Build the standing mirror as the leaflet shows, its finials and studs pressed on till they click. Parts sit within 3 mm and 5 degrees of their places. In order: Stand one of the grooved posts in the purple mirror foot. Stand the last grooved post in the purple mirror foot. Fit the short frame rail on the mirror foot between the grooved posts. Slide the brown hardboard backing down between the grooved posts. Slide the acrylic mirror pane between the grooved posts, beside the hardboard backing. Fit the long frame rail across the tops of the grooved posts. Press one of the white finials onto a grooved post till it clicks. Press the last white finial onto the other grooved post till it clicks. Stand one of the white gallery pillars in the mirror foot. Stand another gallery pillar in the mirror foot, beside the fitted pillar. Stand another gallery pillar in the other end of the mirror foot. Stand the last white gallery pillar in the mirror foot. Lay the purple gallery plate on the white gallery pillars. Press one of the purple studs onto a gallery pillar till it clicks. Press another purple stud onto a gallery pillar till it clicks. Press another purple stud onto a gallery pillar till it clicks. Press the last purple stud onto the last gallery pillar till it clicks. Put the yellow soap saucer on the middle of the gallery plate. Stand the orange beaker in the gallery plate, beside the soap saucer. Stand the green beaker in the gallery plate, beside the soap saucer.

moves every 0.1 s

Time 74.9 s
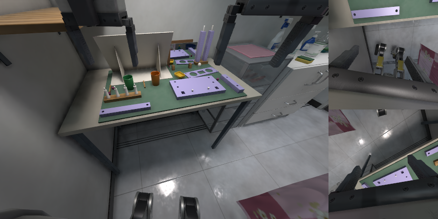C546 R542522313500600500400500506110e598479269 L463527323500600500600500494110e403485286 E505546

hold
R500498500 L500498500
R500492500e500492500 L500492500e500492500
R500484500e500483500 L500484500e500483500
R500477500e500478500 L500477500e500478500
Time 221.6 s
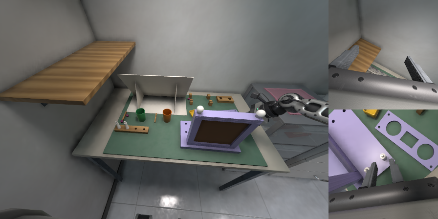C546 R593610345457586527553500585029e621539263 L468439360476545586596500527110e442461275 E505546

R500463495500490500500 L509501500500505500500
R488466499499489500500
R473468502499488500500
R462470504500487500500e495489513
R456472505500487501500e492489519 L500500500
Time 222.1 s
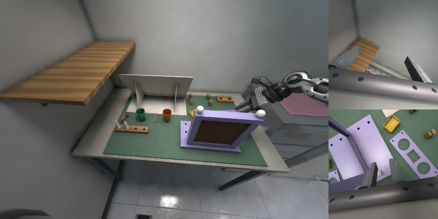C546 R581592345452586517533500594029e621533265 L470439360479545587597500524110e441461275 E505546

R454473506500487501500
R453474506500486500500
R454474505500486500500
R454473505500486500500
R454473505500486500500
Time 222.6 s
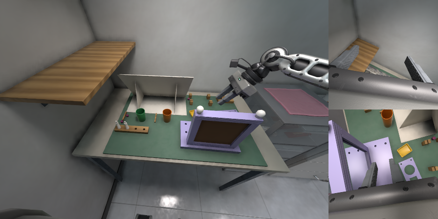C546 R555577347450586504507500600029e613529277 L470439360479545587597500524110e441461275 E505546

R454474505500487500500
R455474505500487500500
R459476505500487500500
R463479505500489501500
R472484503500492501500
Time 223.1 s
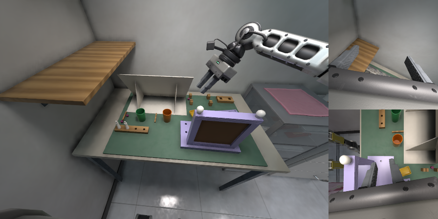C546 R533565349450586492484500599029e599524291 L470440360479545586597500524110e441461275 E505546

R482489502500494500500
R492495501
hold
hold
hold
hold
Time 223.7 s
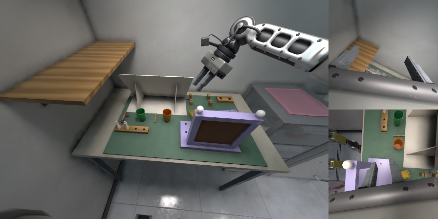C546 R530563350450586490481500598029e595523294 L470439360479545587597500524110e441461275 E505546

B500500504
R500500500 B500500515
B500500530
R498500500e499497501 L498500500 B500500545
Re499497501 B500500556
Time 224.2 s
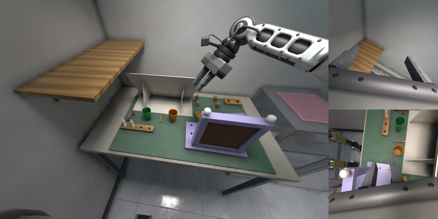C546 R529563350450586490481500598029e595522294 L469440360479545586597500524110e441461275 E505546

R498500501 L498500500 B500500564
B500500568
B500500569
B500500565
L500500499 B500500557
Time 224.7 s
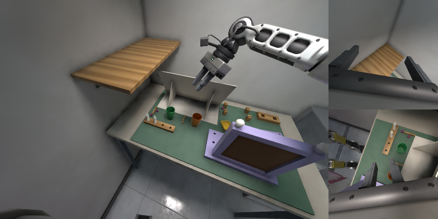C546 R529563350450586490481500598029e594522294 L469440360479545587597500524110e440461275 E505546

B500500545
R501500499 B500500531
L502500500 B500500516
R502500500 L503499500 B506500504
R502500500 B519500499
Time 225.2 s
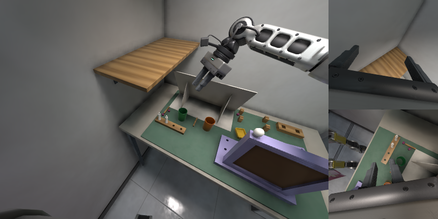C546 R529563350450586490481500598029e595522295 L469439360479545587597500524110e441461276 E505546

B534500499
B543500500
L499503505 B542500500
B531500500
B514500500
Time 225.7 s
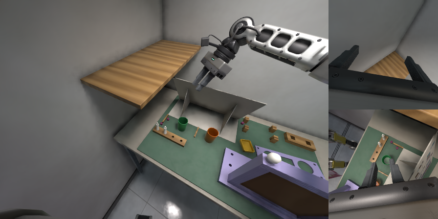C547 R530563349450586490481500598029e595522293 L469440361479546586597500524110e441461274 E505546

hold
hold
hold
hold
hold
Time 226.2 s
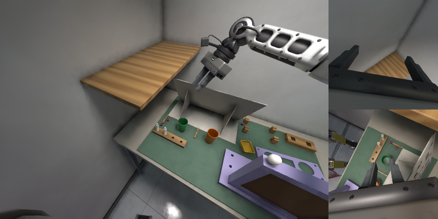C546 R530563350450586490481500598029e595522294 L470440360479545587597500524110e441461275 E505546

hold
hold
hold
E499500
E484500
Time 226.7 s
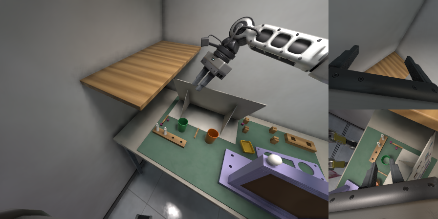C546 R529563350450586490481500598029e595522294 L469440360479545586597500524110e441461275 E505546

E455500
E423499
E401499
E397499
E413499
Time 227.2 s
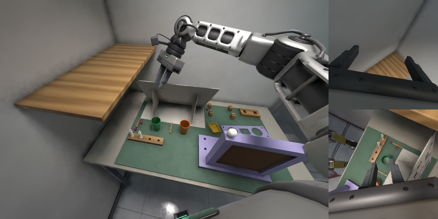C546 R490563353456586475450500587029e570522321 L430440344452545575584500554110e430461254 E486546

E445499
hold
hold
hold
hold
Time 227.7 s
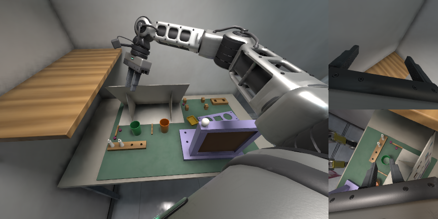C546 R460563347464586465430500572029e545522336 L404440323435545561568500573110e427461236 E471546

hold
hold
R502508493500501500500
R504518486500503500500
R504529480500504500500
R503537475500505500500
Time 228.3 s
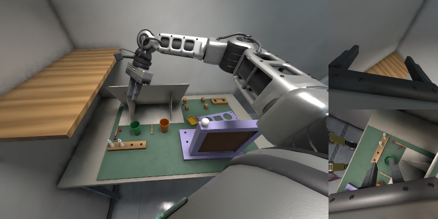C546 R462573340462586466433500575029e550526336 L404440323435545561568500573110e427461236 E471546

R499542473500505500500
R496544473500505500516
R491545475500506500500
R486545478500506500500
R481544481500505500500e483517499
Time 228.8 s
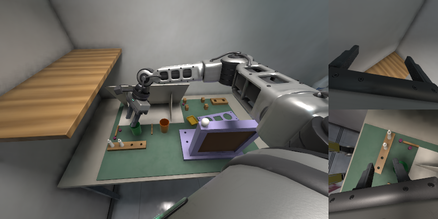C546 R457597327459586470442500581045e551536335 L404440323435545561568500573110e427462236 E471546

R478543484500505500500e477515499
R476540488500506500500e475518497
R477535491500505500500
R481525495501503500500
R487516497501502500500
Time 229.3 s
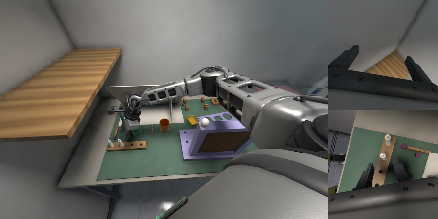C546 R446616321457587474448500586045e539545333 L404440323435545561568500573110e426461236 E471546

R494507499
R499502500500501500500
hold
hold
hold
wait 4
